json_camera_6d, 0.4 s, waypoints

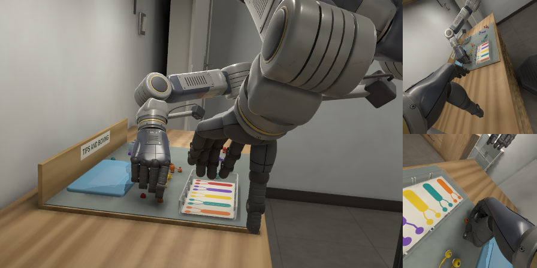R -90 129 784, -6 98 17, 16 17 -97, 7, tips 17 31 106, 18 63 107, 7 44 74, -10 40 66, -21 39 59. L 42 75 481, -13 91 39, 28 41 -87, 96, tips 15 12 123, 21 -106 124, 4 -106 125, -13 -107 122, -28 -104 102. Base. Camera 313, 8 -98 -21
{"right": {"position": [-0.090, 0.129, 0.784], "rotation": [0.986, 0.037, 0.165, 0.157, 0.173, -0.972], "gripper": 0.007, "thumb": [0.017, 0.031, 0.106], "index": [0.018, 0.063, 0.107], "middle": [0.007, 0.044, 0.074], "ring": [-0.010, 0.040, 0.066], "little": [-0.021, 0.039, 0.059]}, "left": {"position": [0.042, 0.075, 0.481], "rotation": [0.951, 0.008, 0.310, 0.280, 0.411, -0.868], "gripper": 0.096, "thumb": [0.015, 0.012, 0.123], "index": [0.021, -0.106, 0.124], "middle": [0.004, -0.106, 0.125], "ring": [-0.013, -0.107, 0.122], "little": [-0.028, -0.104, 0.102]}, "base": [0.000, 0.000, 0.000]}

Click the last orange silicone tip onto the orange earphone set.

{"right": {"position": [-0.090, 0.130, 0.783], "rotation": [0.985, 0.038, 0.167, 0.158, 0.167, -0.973], "gripper": 0.008, "thumb": [0.017, 0.031, 0.106], "index": [0.018, 0.062, 0.107], "middle": [0.006, 0.044, 0.074], "ring": [-0.010, 0.040, 0.065], "little": [-0.021, 0.039, 0.059]}, "left": {"position": [0.042, 0.075, 0.481], "rotation": [0.951, 0.009, 0.311, 0.280, 0.410, -0.868], "gripper": 0.096, "thumb": [0.015, 0.012, 0.123], "index": [0.021, -0.106, 0.124], "middle": [0.004, -0.106, 0.125], "ring": [-0.013, -0.107, 0.122], "little": [-0.028, -0.104, 0.102]}, "base": [0.000, 0.000, 0.000]}
